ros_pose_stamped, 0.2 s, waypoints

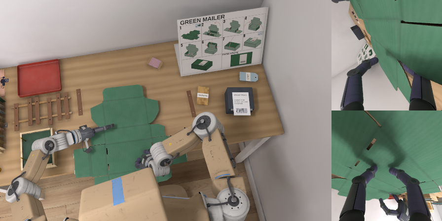R 319 -25 28, 41 29 -86, -62 78 -3, 28, tips 0 -31 154, 0 13 146. L 483 98 53, 28 -84 -46, 27 53 -81, 40, tips 0 29 146, 0 -28 146. Base. Camera 9 -77 1438, 34 -7 -94, -18 -98 0
right_pose: {position: {x: 0.3186, y: -0.0250, z: 0.0280}, orientation: {x: -0.320, y: 0.911, z: 0.074, w: 0.249}}
right_gripper: {position: 0.0276}
right_thumb: {thumb_x: 0.0000, thumb_y: -0.0314, thumb_z: 0.1537}
right_index: {index_x: 0.0000, index_y: 0.0128, index_z: 0.1460}
left_pose: {position: {x: 0.4832, y: 0.0977, z: 0.0528}, orientation: {x: 0.047, y: 0.853, z: -0.484, w: 0.191}}
left_gripper: {position: 0.0397}
left_thumb: {thumb_x: 0.0000, thumb_y: 0.0286, thumb_z: 0.1456}
left_index: {index_x: 0.0000, index_y: -0.0277, index_z: 0.1461}
base: {forward: 0.0000, left: 0.0000, turn_left: 0.000}

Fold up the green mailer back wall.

right_pose: {position: {x: 0.3164, y: -0.0236, z: 0.0250}, orientation: {x: -0.320, y: 0.912, z: 0.081, w: 0.243}}
right_gripper: {position: 0.0304}
right_thumb: {thumb_x: 0.0000, thumb_y: -0.0326, thumb_z: 0.1512}
right_index: {index_x: 0.0000, index_y: 0.0137, index_z: 0.1462}
left_pose: {position: {x: 0.4831, y: 0.0972, z: 0.0530}, orientation: {x: 0.048, y: 0.852, z: -0.484, w: 0.192}}
left_gripper: {position: 0.0371}
left_thumb: {thumb_x: 0.0000, thumb_y: 0.0262, thumb_z: 0.1452}
left_index: {index_x: 0.0000, index_y: -0.0284, index_z: 0.1460}
